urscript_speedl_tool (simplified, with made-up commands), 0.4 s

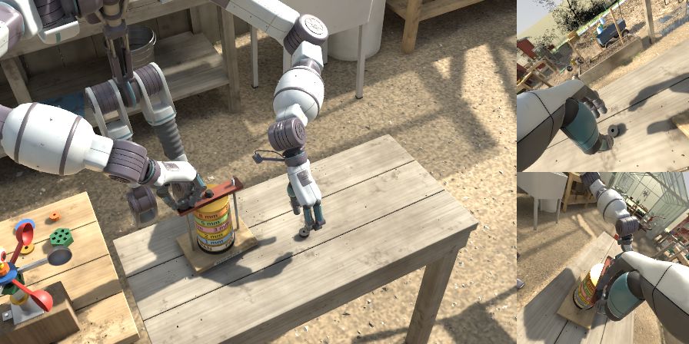R -255 1072 969, -1 100 0, 87 1 50, 21, tips 21 38 153, 34 78 154, 9 81 154. L 69 1230 1032, 0 100 -1, -50 1 86, 50, tips 22 -23 153, 33 -94 155, 9 -93 154. Base. Camera 2088, -4 71 70, 100 5 0

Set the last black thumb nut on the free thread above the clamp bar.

right: speedl(in_tool([0.005, 0.003, 0.001, -0.01, 0.01, 0.93]), a=5)
right: rq_move(242)
right: set_thumb([0.000, -0.002, 0.000])
right: set_index([0.000, 0.001, 0.000])
right: set_middle([-0.002, 0.003, 0.002])
left: speedl(in_tool([0.000, 0.000, 0.000, 0.00, 0.00, 0.00]), a=5)
left: rq_move(148)
left: set_thumb([0.000, 0.000, 0.000])
left: set_index([0.000, 0.000, 0.000])
left: set_middle([0.000, 0.000, 0.000])
set_base([0.000, 0.000, 0.000])
